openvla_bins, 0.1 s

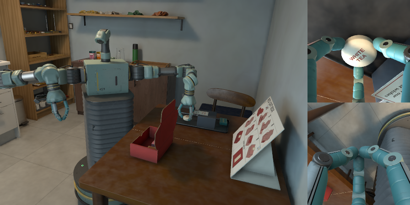R -485 81 1184, 17 97 18, -2 -18 98, 3, tips 0 -9 146, 8 4 147, -8 5 146. L 218 92 1466, -3 94 34, 72 -21 66, 50, tips 0 33 146, 27 -16 146, -30 -18 146. Base. Camera 620, 4 -94 -34

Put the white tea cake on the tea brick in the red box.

128 128 128 128 128 128 6 128 128 128 128 128 128 128 128 128 117 121 118 128 130 129 63 128 128 128 128 128 128 128 128 128 128 128 128
